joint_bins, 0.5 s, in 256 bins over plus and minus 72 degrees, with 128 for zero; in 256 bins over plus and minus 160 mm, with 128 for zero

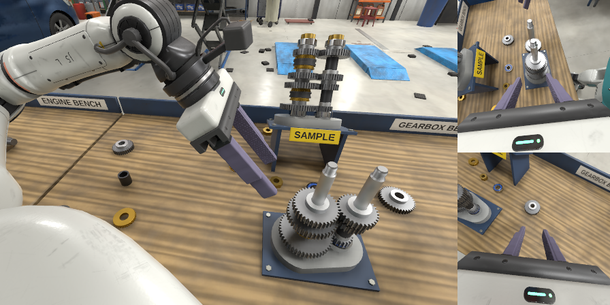R joints 95 50 -87 88 -77 65 -17, 593 -175 146, 32 45 -83, 81 -58 0, 47. L joints 87 78 -63 135 -73 70 1, 373 173 195, 32 -52 -80, -85 -52 0, 66. Torso joints 316. Base. Head 40 40. Camera 135 55 455, 58 49 -64, 65 -76 0

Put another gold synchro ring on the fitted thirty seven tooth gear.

128 128 128 128 128 128 128 93 113 130 120 99 125 130 89 132 128 128 128 128 128 128
